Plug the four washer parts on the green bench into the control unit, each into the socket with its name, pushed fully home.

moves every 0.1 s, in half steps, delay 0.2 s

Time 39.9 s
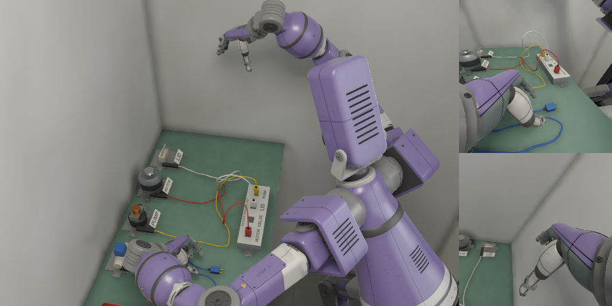C543 R500688563493599510425488565096t515488623i521606624m504606625r487607622e580689551 L474784443557582491485500401027t515483624i515424626m506457574r490460566e492733375

L539538506500498500500t500496500i500506499
L524536504i500506500
L513530501t500496500
L506520501t500496500i500504500
Lt500496500i500506500
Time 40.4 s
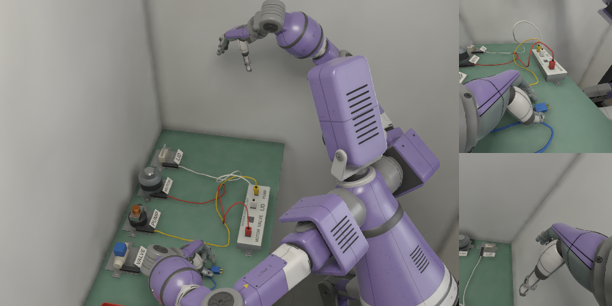C543 R500688563493599510425488565096t515488623i521606624m504606625r487607622e580689551 L483793445556582492486500401017t515477624i516433625m506457574r490460566e494730373

Lt500496500
Lt499496500i500505500
Lt499496500i500506500
Lt499498500i500504500
Lt501487496i502514495m500500499r500500499
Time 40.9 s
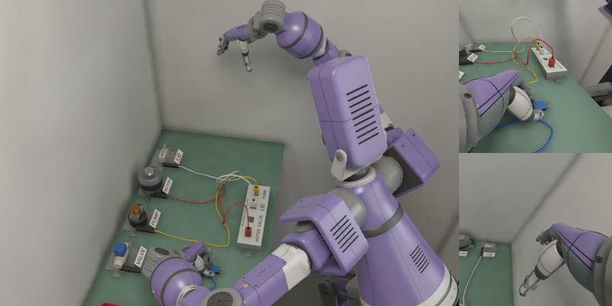C543 R500688563493599510425488565096t515488623i521606624m504606625r487607622e580689551 L483794445556582492486500401008t515471624i516439626m506457574r490460566e494731373

Lt503474490i505526488m500500497r500500497
L500502500t505464483i507534480
Li507532481m500500497r500500497
Lt505464484i507534481m500500497r500500497
L500496500m500500497
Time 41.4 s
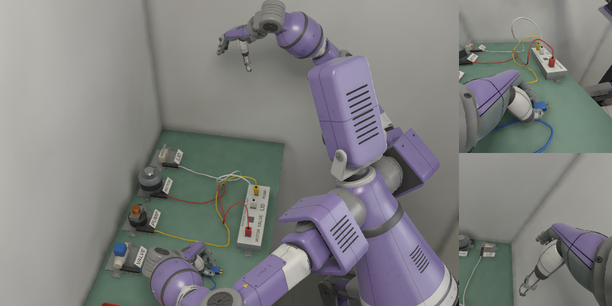C543 R500688563493599510425488565096t515488623i521606624m504606625r487607622e580689551 L483795445556582492486500401005t515469624i516442625m506457572r490460563e494731373

L500476500504502502500m500500497r500500497
L501450503508506506500
L508416508520518515500m500500497r500499497e517480481
L514392513531530524500e522482479
L524380521541538531500
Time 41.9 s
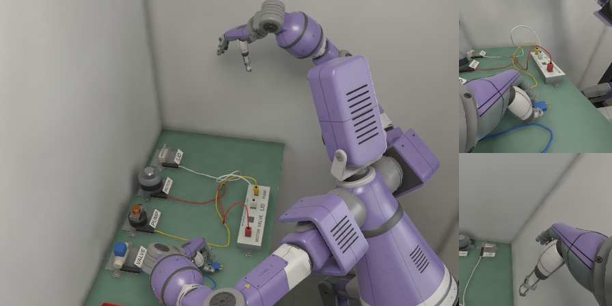C543 R500688563493599510425488565096t515488623i521606624m504606625r487607622e580689551 L483788445554584494483503402005t515469624i516442625m506456568r490460559e495729372

L531388530546540530500m500500497r500499498
L536402539548542531500
L541416546547542533500
L546438550547542533500m500499499r500499499
L549454553548542531500
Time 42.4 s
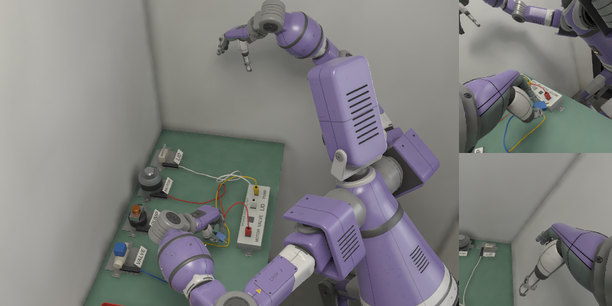C543 R500688563493599510425488565096t515488623i521606624m504606625r487607622e580690551 L489760453529595514447528420005t515469624i516442625m506456564r490458556e499726368

L549472558548542531500
L549488558547542533500
L549506558549542534500
L546520554549542532500
L542538550548540531500
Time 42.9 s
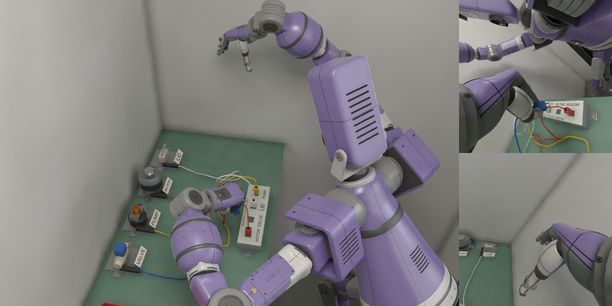C543 R500688563493599510425488565096t515488623i521606624m504606625r487607622e580690551 L501752469511589545414531460005t515469624i516442625m506455563r490457555e495728372

L537552546547540533500
L531568539547542533500
L526580531545540532500
L519582521535530526500
L513578514522518516500
